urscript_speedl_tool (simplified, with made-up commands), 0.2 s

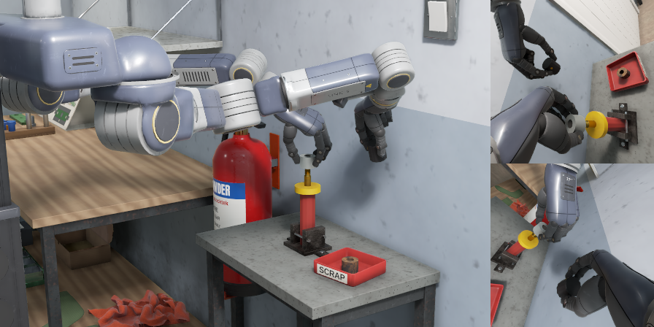R 261 372 1536, 22 95 21, -30 -14 94, 27, tips 14 24 124, 24 65 125, 6 67 125, -10 43 56, -22 42 51. L 127 415 1605, 11 94 33, -95 0 32, 26, tips 15 -25 124, 21 -65 125, 4 -65 126, -12 -59 122, -28 -61 109. Base. Camera 620, 0 25 97, 100 2 0

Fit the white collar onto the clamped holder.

right: speedl(in_tool([0.000, 0.000, 0.000, 0.00, 0.00, 0.00]), a=5)
right: rq_move(222)
right: set_thumb([0.000, 0.000, 0.000])
right: set_index([0.000, 0.000, 0.000])
right: set_middle([0.000, 0.000, 0.000])
right: set_ring([0.000, 0.000, 0.000])
right: set_little([0.000, 0.000, 0.000])
left: speedl(in_tool([0.014, -0.002, 0.041, 0.00, 0.00, 0.00]), a=5)
left: rq_move(226)
left: set_thumb([0.000, 0.000, 0.000])
left: set_index([0.000, 0.000, 0.000])
left: set_middle([0.000, 0.000, 0.000])
left: set_ring([0.000, 0.000, 0.000])
left: set_little([0.000, 0.000, 0.000])
set_base([0.000, 0.000, 0.00])
